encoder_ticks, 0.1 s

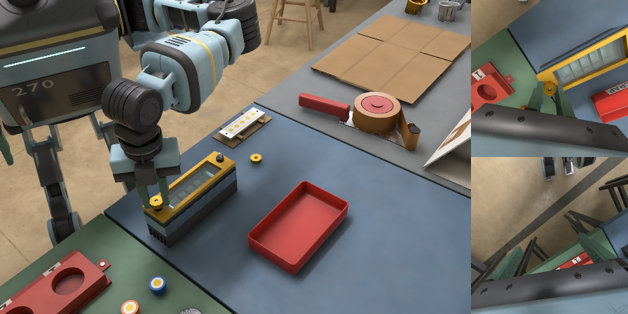R joints 139 47 -84 127 -72 97 -98, 394 -177 157, 0 0 -100, 0 100 0, 110. L joints 135 24 -95 84 -81 90 -137, 577 111 107, 1 0 -100, 28 96 0, 23. Torso joints 298. Base. Camera 1181 37 715, -70 27 -66, 40 91 -5
3628,2580,1089,3492,1231,3150,931,110,3579,2320,968,3000,1130,3077,488,23,298,0,0,2048

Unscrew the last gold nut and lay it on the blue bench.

3620,2581,1084,3494,1223,3145,930,110,3579,2319,956,2999,1133,3066,794,19,303,0,0,2048
